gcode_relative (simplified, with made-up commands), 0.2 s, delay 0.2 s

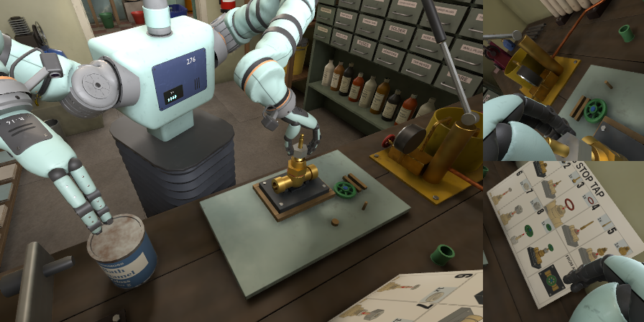R 393 -407 294, 0 0 -100, 100 0 0, 81, tips 13 -10 103, 18 89 104, 3 90 105. L 486 -6 166, 0 0 -100, -63 -78 0, 30, tips 13 -18 105, 20 -59 106, 5 -62 106. Base. Camera 679 -440 533, -49 58 -66, 77 63 -2

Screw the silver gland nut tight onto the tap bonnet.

T1 G91 G1 X-0.4 Y-1.1 Z-0.2
T2 G91 G1 X-1.2 Y-1.1 Z0.0 A0.0 B0.1 C-11.7 S11.6
T2 M100 (thumb) 0.9 -7.8 -3.6
T2 M100 (index) -0.9 7.1 -1.9
T2 M100 (middle) 0.0 7.9 -2.3
